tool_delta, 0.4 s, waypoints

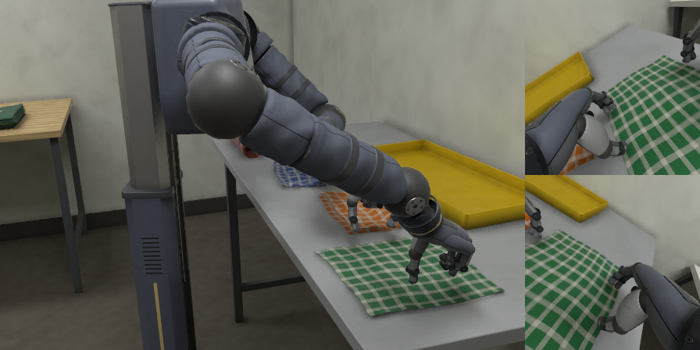R 276 471 850, -6 98 21, 93 -3 37, 61, tips 15 9 124, 24 85 125, 6 84 125, -10 40 66, -22 39 59. L 215 470 1059, 6 98 -21, -98 3 -18, 60, tips 15 -9 125, 24 -84 125, 7 -85 125, -10 -40 66, -21 -39 59. Base. Camera 530, -1 32 95, 100 4 0

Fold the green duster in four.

R499500501500500500498t500503500i500497500m500497500r500500500l500500499 L499500502500500499498t500497500i500503500m500503500r500500500l500500500 B500500500
